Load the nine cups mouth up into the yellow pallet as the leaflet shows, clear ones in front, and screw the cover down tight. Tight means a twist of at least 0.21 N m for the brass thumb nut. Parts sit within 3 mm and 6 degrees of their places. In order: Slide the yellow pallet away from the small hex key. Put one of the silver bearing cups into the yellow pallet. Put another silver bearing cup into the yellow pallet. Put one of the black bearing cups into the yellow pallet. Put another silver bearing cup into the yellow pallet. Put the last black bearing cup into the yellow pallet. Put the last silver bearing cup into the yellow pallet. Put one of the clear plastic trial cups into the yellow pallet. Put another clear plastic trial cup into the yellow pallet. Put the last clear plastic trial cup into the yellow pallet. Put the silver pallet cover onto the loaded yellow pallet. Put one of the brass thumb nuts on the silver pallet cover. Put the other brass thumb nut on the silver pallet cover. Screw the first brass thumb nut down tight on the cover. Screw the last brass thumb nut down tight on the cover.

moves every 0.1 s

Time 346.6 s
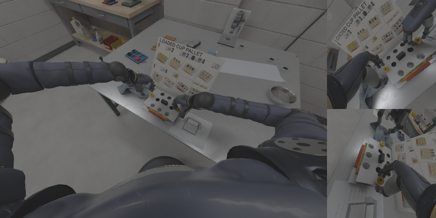C559 R521637333501600500438501578030t515524624i524568625m507570625r490543556l478541551e614586292 L476618350500600500430500429037t515479624i524427626m506427625r490460566l479461560e393544293

R500499500500455501500i500502500r500499502l500499501
R500499501500458501500r500499504
R500499501500459501500i500501500l501498505
R499499501500459501500t500504500i500497500m500497500r500499508l501498508
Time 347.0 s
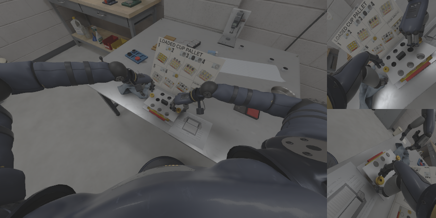C559 R521637333501600500403501526032t515523624i524570625m507570625r490541559l478540553e616577296 L476618350500600500430500429037t515479624i524427626m506427625r490460566l479461560e394544293

R499499501500457501500t500505500i500496500m500495500
R499499500500454500500i500496500
R499499500500459500500t500504499m500498499l500501500
R499499500499468501500t500510497i499496499m500496498r500500498l500501498
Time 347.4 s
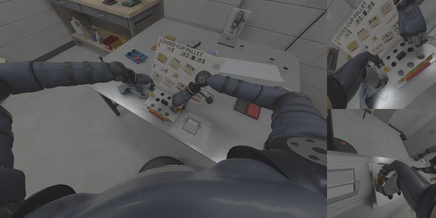C559 R521637333500600500409500459025t516526624i524566625m506566625r490541566l479539559e609578304 L476618350500600500430500429037t515479624i524427626m506427625r490460566l479461560e394544293

R500499501500486501500t500517495i499494498m499494497r500500497l501500497
R499499501500504500500i499494498l501500497
R499499500500525499500i499494498m500494498r500500497
R499499501501541500500t499516496r500500497l501500498
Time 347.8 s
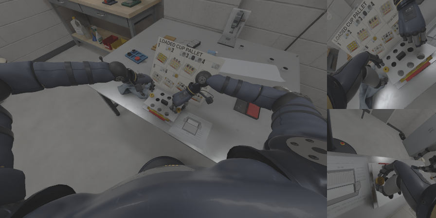C559 R521637333501600500406500466023t516528624i523565625m506566624r490540562l479539556e609579303 L476618350500600500430500429037t515479624i524427626m506427625r490460566l479461560e393544293

R499499501501547500500t499514497l500500498
R500499500500546501500t499511497i500497499m500496499r500500497l500500498e516501478
R499499501500544501500t499512497i500496499m499495499l500500498e510510479
R500499501500543501500t500514496i499495499m499494498r499501497l500501498
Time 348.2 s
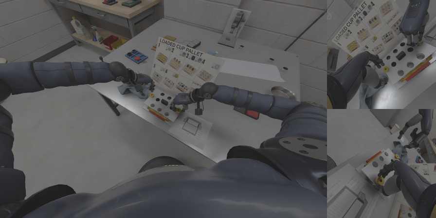C559 R521637333500600500408500539023t515528624i524565625m506567625r491540559l479539553e616579294 L476618350500600500430500429037t515479624i524427626m506427625r490460566l479461560e393545293

R500499501500545500500t501515496i499494499m499493498l500501498e497524485
R499499501500548500500
R500499502501552500500t501513496r500501499l500501499
R501499502501554499500t501512497i499495499
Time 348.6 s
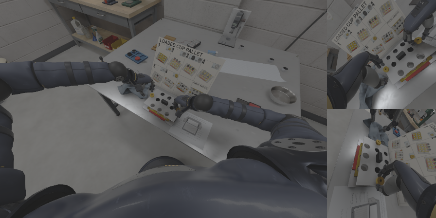C559 R521637333499600500457500590023t515528624i524565625m506567625r490542557l478541552e612592289 L476618350500600500430500429037t515479624i524427626m506427625r490460566l479461560e393544293

R501499501500549499500t500511497i499496499m500494498r500501499l500501499
R501499501500539499500t500510497i499496499m500495498r500501499
R501499501500520499500t500505499i500498499m500498499
R501500500500499499500t500501500i500501500m500501500r500499501l500500501
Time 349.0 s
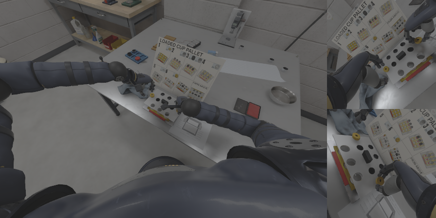C559 R521637333499600500500500600024t516527624i524565625m506566625r490542556l478542551e599605289 L476618350500600500430500429037t515479624i524427626m506427625r490460566l479461560e394544293

R501500500500476499500t500499500i500502500m500502500r500499501e524478501
R501500500500457499500t500498500i500503500m500503500
R501500500500448500500t499498499i500503500m500503500
R500500499500446500500
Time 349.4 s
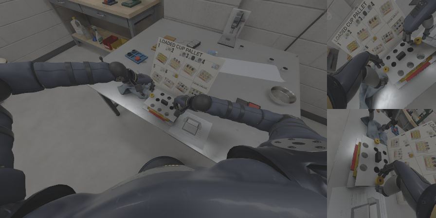C559 R521637333501600500442500582030t516524624i524569625m506570625r490541557l478541552e611593289 L476618350500600500430500429037t515479624i524427626m506427625r490460566l479461560e393545293

R500500499500448500500t499498500l501499500
R500500499500452501500i500501500r500500502l500500501
R500499500499455502500r500498503l501498505
R500499500499456501500t500501500i500499500m500499500r500499509l501498508
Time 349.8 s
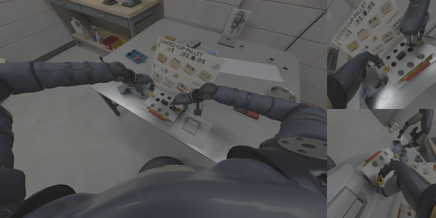C559 R521637333501600500404501526033t515523624i524570625m506570625r490540560l478540555e616581294 L476618350500600500430500429037t515479624i524427626m506427625r490460566l479461560e394545293

R500499501500455501500t500505500i500496500m500495500
R499500500500453501500l500500503
R499499500499456501500t500502500i500499500m500499500
R499499500499464501500t500504499i499499499m500499499r500500499
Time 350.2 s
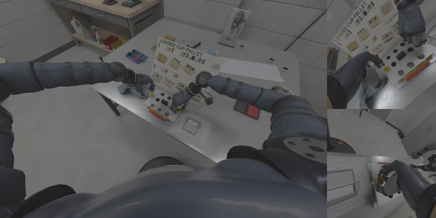C559 R521637333500600501405500469026t515526624i524567625m506567625r490540566l479539560e609581302 L476618350500600500430500429037t515479624i524427626m506427625r490460566l479461560e394545293

R499499500500479500500t501511497i499496499m500497498r500500497l500500497
R500500499500496500500t501516495i499493498m500493497l501500497
R500500499500517500500t500515496m500494498r500500497
R500500500500538500500t500515496i499493498m500493498r500500497l501501497
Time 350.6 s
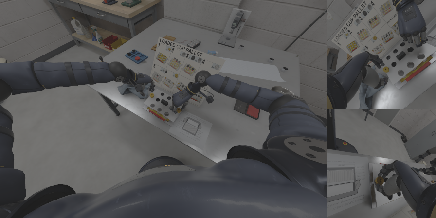C559 R521637333500600500405500468023t515528624i523565624m506566624r490540563l479539557e608581303 L476618350500600500430500429037t515479624i524427626m506427625r490460566l479461560e394545293

R500499500500548500500r500500497
R499499499500548501500i499494499r500500497l500500498
R499500500500546501500r500500497l500500498e512507479
R499499500500544501500
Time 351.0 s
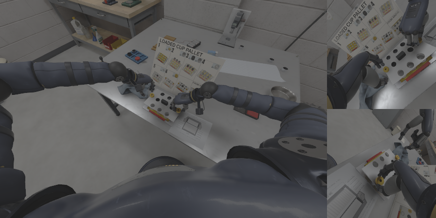C559 R521637333500600500407500537022t515528624i523565625m506566624r490540559l479540553e616580294 L476618350500600500430500429037t515479624i524427626m506427625r490460566l479461560e393544293

R500499500500544500500r500501498l500501498
R500500500500546500500
R499500500500549500500
R500500501500552500500t503514496r499501499l500501499
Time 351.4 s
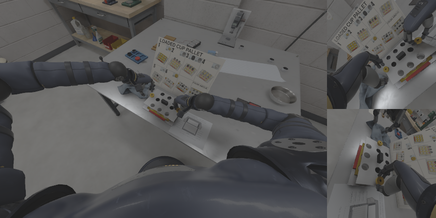C559 R521637333499600500451500587022t514528624i523565625m506566625r490541558l479541552e613591289 L476618351500600500430500429037t515479624i524427626m506427625r490460566l479461560e393544293

R500499501500551500500
R500499500500543499500
R500499500500530499500m500494498r500501499
R500499500500515499500
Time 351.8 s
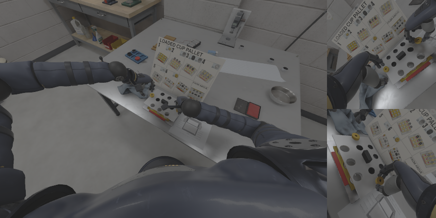C559 R521637333499600501503499600023t515528624i523565625m506566625r490542557l478542551e599606288 L476618350500600500430500429037t515479624i524427626m506427625r490460566l479461560e394544293

hold
Rt503509498i499496499m500496499r500501499
hold
hold
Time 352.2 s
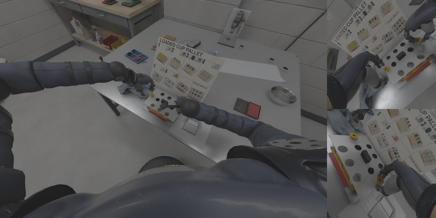C559 R521637333499600501504499600023t516528624i523565625m506566625r490543556l478542551e597607288 L476618350500600500430500429037t515479624i524427626m506427625r490460566l479461560e394544293

R500500500499494499500t501507498i500497499m500497499
R500500500500484499500t500503500i500499500m500499500
R500500500500469500500t500499500i500501500m500501500
R500500500500455500500t499499500i500502500m500502500
